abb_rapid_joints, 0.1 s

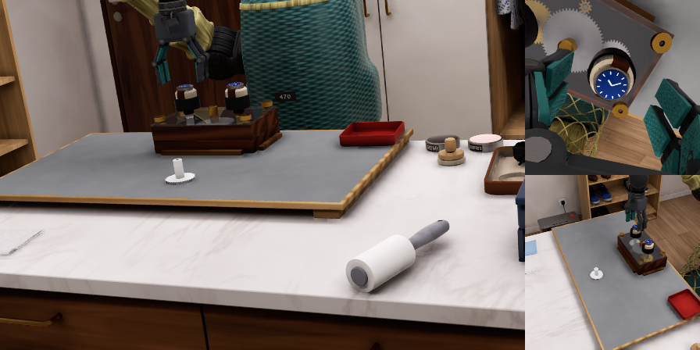R joints 144 30 50 102 -47 -78 51, 681 -107 191, 0 0 -100, 0 -100 0, 82. Torso joints 449. Camera 2530 615 540, -91 -28 -29, -25 96 -13
MoveAbsJ [144.4,29.8,50.0,102.5,-46.7,-77.6,50.8], vmax, fine, tool0;
g_MoveTo 81.9;
Set_torso [449.4];

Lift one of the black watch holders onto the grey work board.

MoveAbsJ [143.7,29.7,48.9,103.9,-47.6,-75.3,51.4], vmax, fine, tool0;
